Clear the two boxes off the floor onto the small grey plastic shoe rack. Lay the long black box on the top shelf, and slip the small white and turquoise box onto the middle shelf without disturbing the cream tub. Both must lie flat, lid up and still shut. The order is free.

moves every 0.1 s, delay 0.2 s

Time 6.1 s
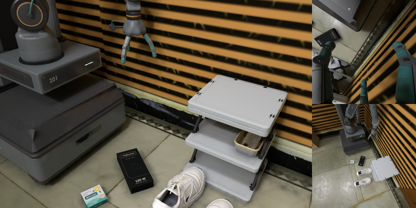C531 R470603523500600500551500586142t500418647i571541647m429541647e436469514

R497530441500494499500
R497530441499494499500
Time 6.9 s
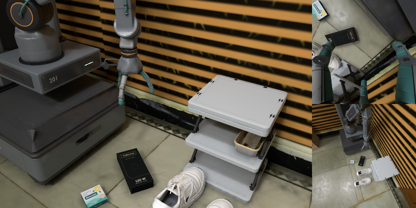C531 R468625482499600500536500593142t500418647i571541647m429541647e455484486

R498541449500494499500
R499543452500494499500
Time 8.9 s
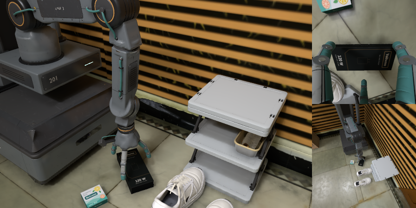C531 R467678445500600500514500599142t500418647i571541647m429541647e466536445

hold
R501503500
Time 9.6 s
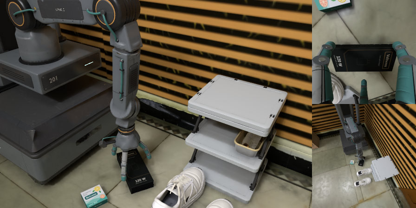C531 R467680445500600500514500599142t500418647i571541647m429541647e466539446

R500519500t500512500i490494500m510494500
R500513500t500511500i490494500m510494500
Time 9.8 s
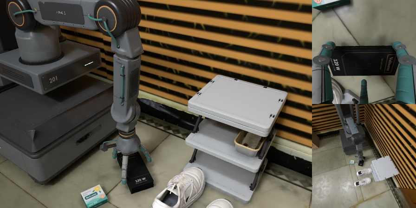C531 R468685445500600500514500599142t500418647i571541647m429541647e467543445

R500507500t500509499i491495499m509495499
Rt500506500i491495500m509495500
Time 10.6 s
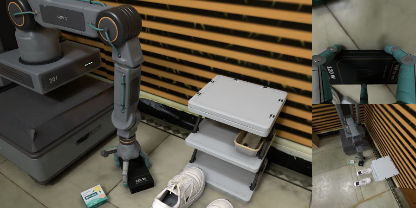C531 R467690445500600500513500599120t500429647i555530646m439535647e467549445

Rt500511501i485493501m517491502
Rt500509500i485495500m518490501
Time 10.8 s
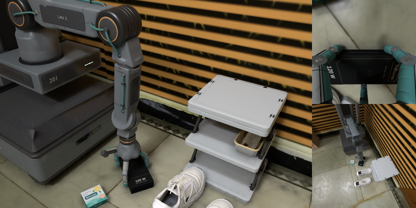C531 R468690445500600500513500599114t500434648i554529647m440534647e467549445

Ri487499500
Rm517490501
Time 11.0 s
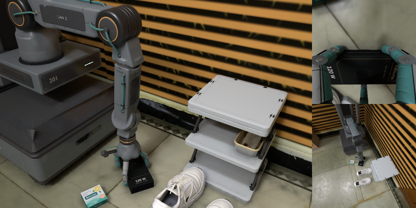C531 R468690445500600500513500599109t500437648i551525647m441534647e467549445

Ri488501499
Rm517489501
hold
Ri488502500
hold
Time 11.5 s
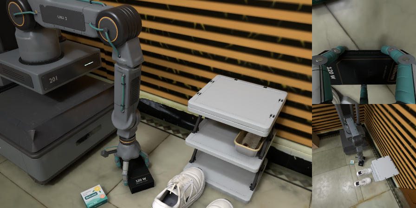C531 R468690445500600500513500599107t500439647i550525647m440534646e467549445

hold
R500494500i488502500
R500486500
R500472500i489496500m518490502
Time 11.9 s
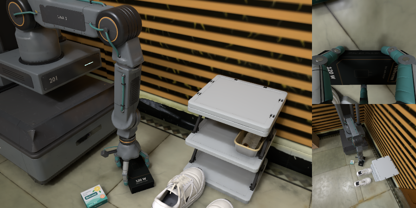C531 R468690445500600500513500599107t500439647i549525647m440534646e467549445

R502459500500502500500
R503446501500505500500
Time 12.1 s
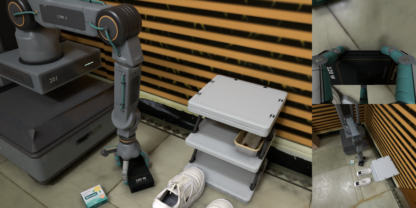C531 R467689445500600500513500599107t500439647i549526647m439534646e467547445

R505438502500508500500
R506434502500510500500i490500500
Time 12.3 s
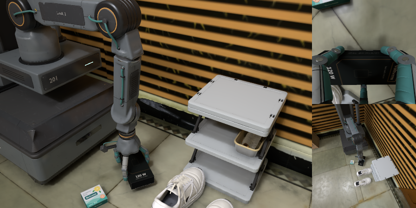C531 R468683445500600500514500599107t500439647i549524647m439534646e467541446

R506433502500512500500
R507433502500513500500
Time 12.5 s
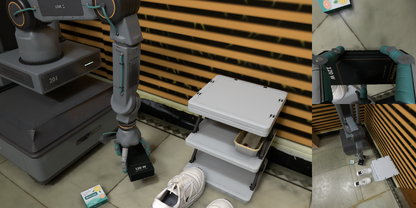C531 R469672445500600500518500598106t500439647i549523647m440534646e466531447

R507433502501513500500
R509433502500513501500
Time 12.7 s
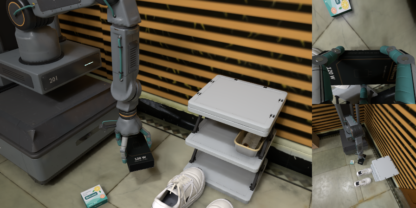C531 R470660446500600500525500597106t500439647i549523647m440534646e464519449

R510433503500513501500i489501500
R512434503500513500500
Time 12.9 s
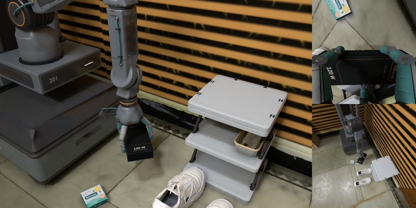C531 R471648446501600500533500594106t500440647i549523647m440534646e460508452

R514435504501514500500
R519437505501514500500
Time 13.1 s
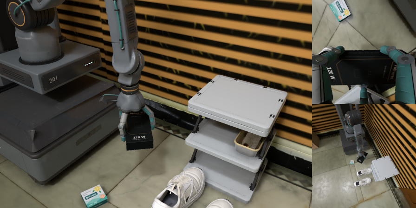C531 R473637447500600499541501591106t500440647i549523647m440534646e456497456

R524438506501514500500
R530441507500515500500i489502499m517489501
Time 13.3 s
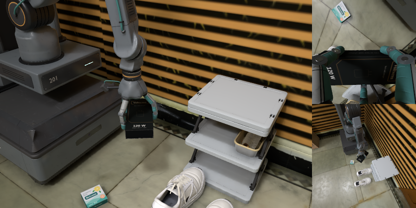C531 R475625447500600500549500587106t500440647i549523647m440534646e451489461

R536446508500515500500
R544454510500515500500
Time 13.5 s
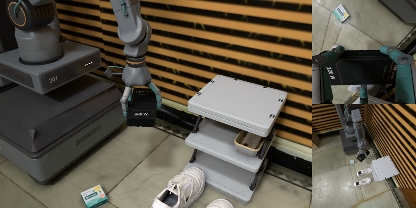C531 R479614448500600500556500583106t500440647i549523647m440534646e446482465

R551463511501515500500
R558474512501514500500i490498500m519491502
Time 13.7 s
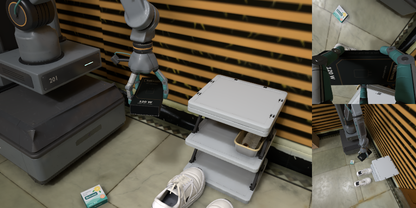C531 R485604450500600499564501577106t500440647i548524647m439534646e443477469

R562485513500513499500
R563494514500511499500
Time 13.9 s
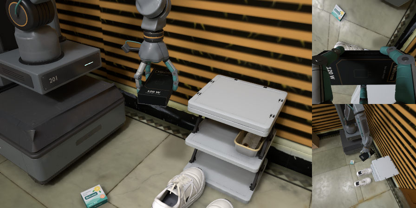C531 R494597452499600500571501571106t500440647i548524647m439533646e444477472

R564499514500510499500
R564502513500510499500
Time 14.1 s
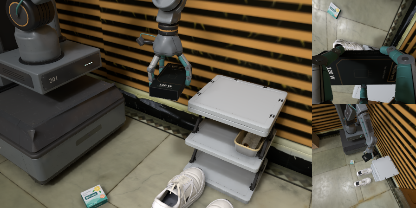C531 R502594453499600500575501566106t500440647i548523647m439534646e449480474

R564504513500510499500
R563506513500510499500i489500500m517489502
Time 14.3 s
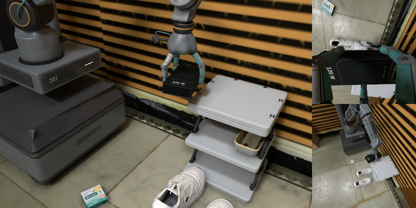C531 R516594457499600500580501560106t500440647i548523647m440534646e455486476

R560509513500510499500
R550515511500508498500
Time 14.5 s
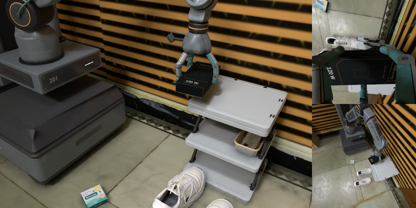C531 R528595459499600500584501554106t500440647i548523647m440534646e461494477

R538520508500506498500
R524521504
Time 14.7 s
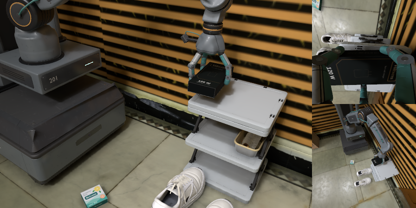C531 R539596462498600500587502549106t500439647i548523647m439534646e468504478

R512519501
R504515500
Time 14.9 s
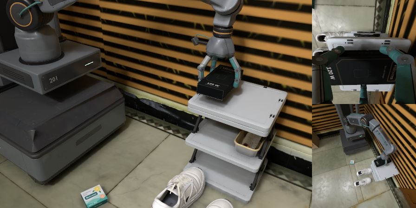C531 R546600464499600500589501545106t500439647i548523647m439534646e473514479

R501510500i489501500
R500505500
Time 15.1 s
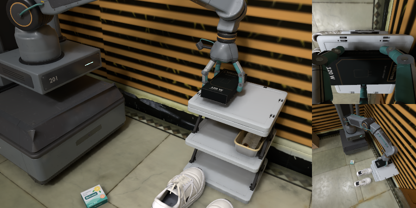C531 R549604464499600500590501544106t500439647i548523647m439534646e475520479

hold
hold
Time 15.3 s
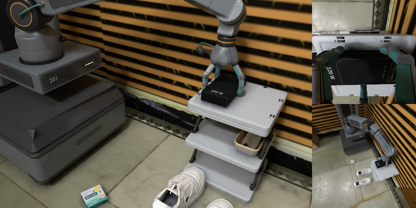C531 R549607464499600500590501544106t500439647i548523647m439534646e476521479

hold
Rt500503500i495501500m509495501
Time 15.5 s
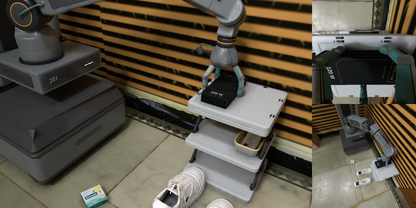C531 R549607464500600500590500544105t500440647i548522647m439533646e476521479

Rt500499500i500500501m500500501
Rt500498500i502501500m498501500
Rt500495500i504502500m497502500
Rt500488500i514511499m493505500
Rt500484499i521517498m491506500
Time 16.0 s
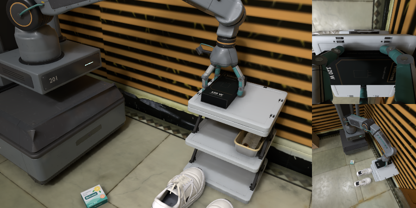C531 R549607464500600500590500544109t500438647i549522648m437535646e476521479

Rt500489499i515513498m495504500
Ri506506499m502500500
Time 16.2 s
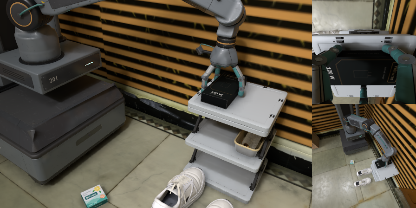C531 R549607464500600500590500544124t500431647i557528648m432538646e476521479

Rt500499500m505498501
Rt500501500i499500500
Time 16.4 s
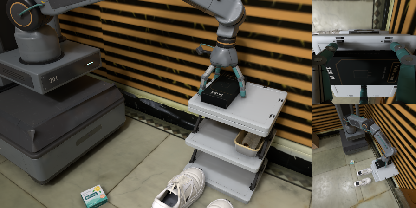C531 R549607464500600500590500544141t500423647i568537646m429540646e476521479

Rt500501500m502499500
hold
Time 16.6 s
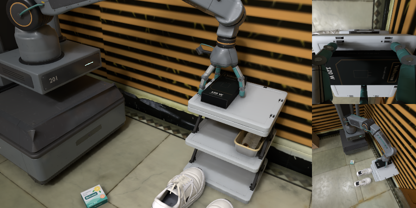C531 R549607464500600500590500544139t500422646i567538646m432539647e476521479

hold
Ri500501500
R500498500
R500494500
R500487500
R499474499
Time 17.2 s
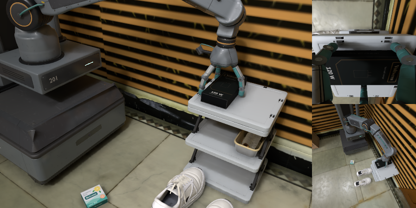C531 R549607464500600500590500544137t500424646i567538646m434538647e476521479

R496464498501501500500
R482462492502504499500
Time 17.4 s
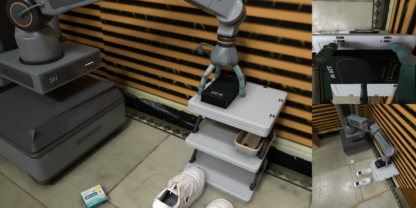C531 R549606464500600500590500544137t500424646i567538646m434538647e475520479

R466468485503506499500t500506500i494497500m505497500
R452479478504508499500t500512500i489493500m511494500
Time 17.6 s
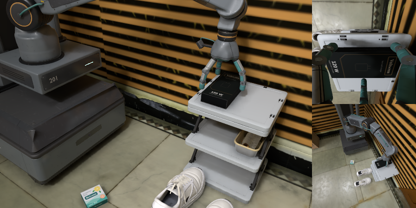C531 R549600464500600500590500544137t500424646i567538646m434538647e474517479

R445490475505510499500t500511500i489494500m510494500
R441497474505511498500t500508500i495497500m509495500
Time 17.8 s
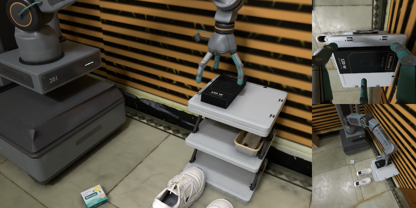C531 R544594461501600502591499541134t500425647i565538646m435537647e470508477

R440500473505511498500t500505500i495497500m504498500
R440501474506510498500t500504500m503498500
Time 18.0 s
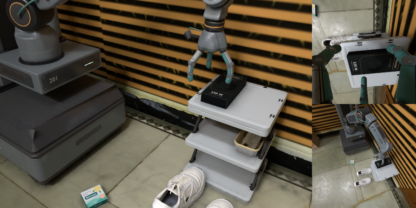C531 R535592457502600504593497536116t500434647i557533646m443533647e464499474

R441502474506510499500t500496501i493496501m505497501
R441504474506511499500t500499500i498499500m501499500
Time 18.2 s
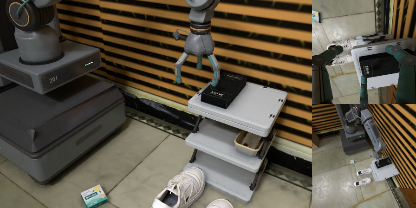C531 R525592452504600507596494529109t500438647i555532646m446531647e457491471

R442507474506511498500i497498500m503499500
R442511474506511498500t500507500i493496500m508496500
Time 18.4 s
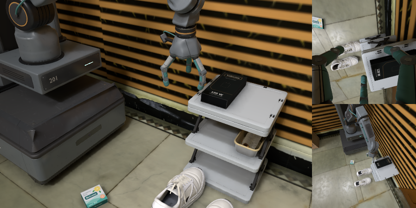C531 R514593448506599511597492523105t500438647i552530646m448530647e451486467

R443515474506511497500t500503500i502501500m499501500
R444519475507511497500i503502500
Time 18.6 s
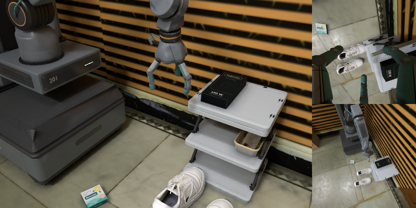C531 R504594443508599514598490515103t500437647i550529647m449529647e445482463

R445523475507512496500
R447527476507511496500
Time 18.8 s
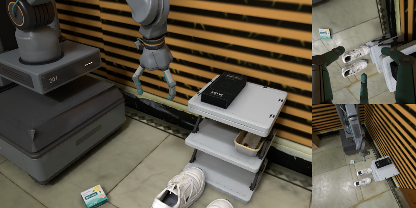C531 R494596438511598517599488508096t500441647i547527647m453527647e440480459

R449531477507511495500
R452536479508511495500
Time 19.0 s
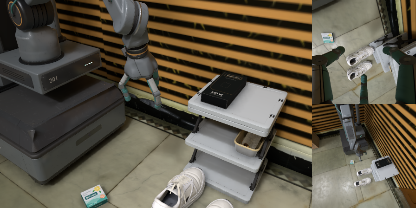C531 R484600434515597521599485500102t500440647i551529647m449530647e436479453

R454539480508511495500
R457544481508511494500
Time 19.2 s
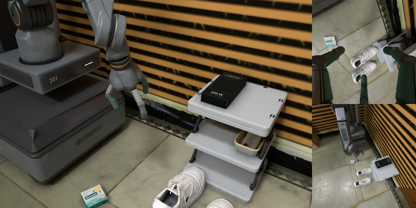C531 R477604431518596523598483495103t500440647i551530647m448530647e432481447

R460547482507511494500
R463550484507510493500
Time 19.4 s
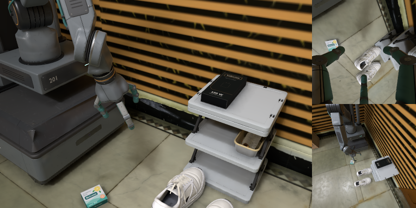C531 R467613426524593528597479485103t500440647i551530647m448530647e429485439

R466551485507510493500
R469553486507510493500
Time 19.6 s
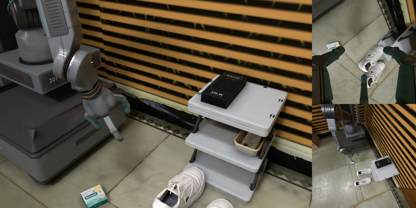C531 R460621423530591530595477477103t500440647i551530647m448530647e425492430

R471555488507509493500
R473557489507509492500
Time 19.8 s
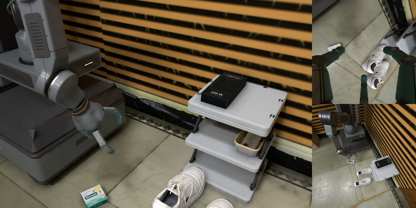C531 R454630420536588533592474471103t500440647i551530647m448530647e421500421

R475558490507509492500
R476558490506509492500
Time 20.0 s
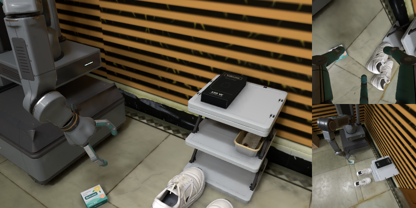C531 R449640418541584534589471464103t500440647i551530647m448530647e416510413

R476557489506509493500
R478552490506508493500
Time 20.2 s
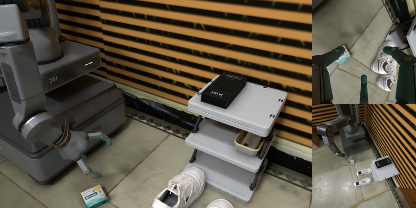C531 R444650416547580536585469458103t500440647i551530647m448530647e410522407

R481545492505507494500
R486533495503505496500
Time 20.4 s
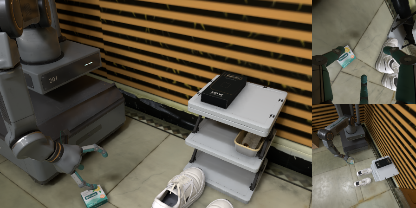C531 R441658414552577536582467453103t500440647i551530647m448530647e404535402

R491521497502504498500
R495510498501502499500
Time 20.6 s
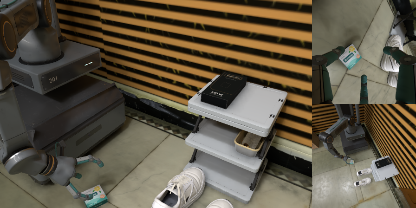C531 R437669412558573537577465447103t500440647i551530647m448530647e399546400

R498504499
hold
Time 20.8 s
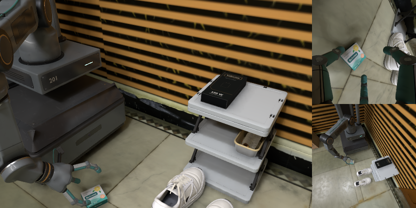C531 R435674412560571537575465444103t500440647i551530647m448530647e396551399

hold
hold
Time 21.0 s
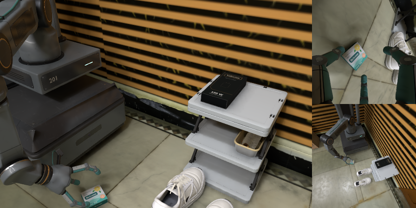C531 R434675411561571537575465444103t500440647i551530647m448530647e395553399

R501503500500499500500
R502507501500498500500
R504515503500497500500
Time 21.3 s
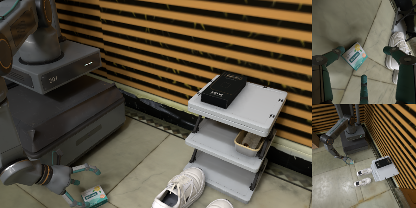C531 R434675411561571536575465444103t500440647i551530647m448530647e395553399

R506521504500497500500
R506523504500497500500
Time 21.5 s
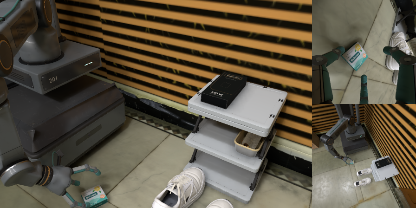C531 R435676412560571537575465445103t500440647i551530647m448530647e395554399

R504520503t500504500i497498500m503498500
R503515502i496497500
